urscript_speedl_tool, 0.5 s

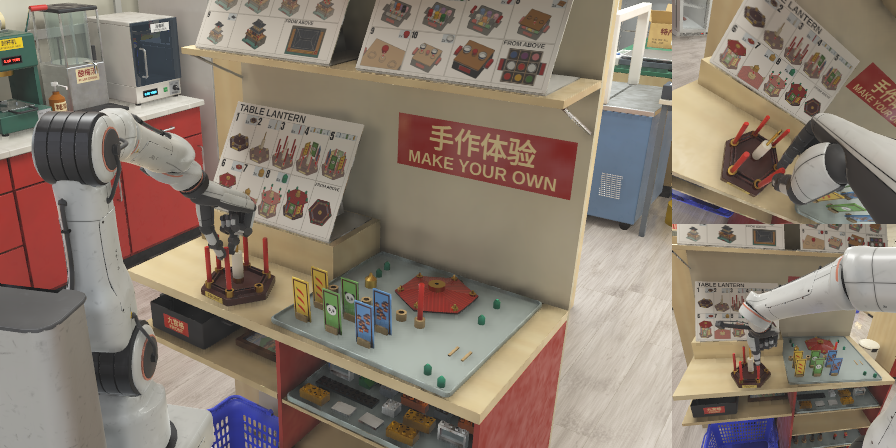R -250 688 1465, 2 100 2, 68 -3 73, 0, tips 21 53 176, 23 81 178, 9 63 89, -14 60 80, -31 59 73. Base. Camera 831, 0 39 92, 100 0 0

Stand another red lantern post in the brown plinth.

speedl(in_tool([0.008, 0.005, 0.011, 0.00, 0.00, 0.00]), a=5)
rq_move(255)
set_thumb([0.003, 0.001, 0.000])
set_index([0.000, 0.000, 0.000])
set_middle([0.000, 0.003, -0.001])
set_ring([0.000, 0.000, 0.000])
set_little([0.000, 0.000, 0.000])
set_base([0.000, 0.000, 0.000])
